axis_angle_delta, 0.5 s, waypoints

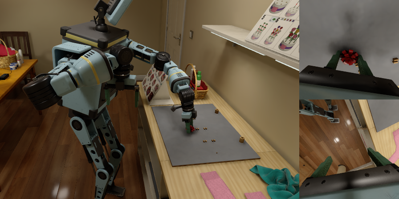R 297 -364 1140, 0 0 -100, 99 17 0, 110. L 576 -16 848, 20 -3 -98, 16 99 0, 51. Base. Camera 621 -1152 1576, -23 87 -44, 96 27 3

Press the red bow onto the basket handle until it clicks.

left position: -0.3 2.0 3.6; rotation: 0.01 0.01 1.00 0.9; gripper: 4.6
base: 0.0 0.0 0.0
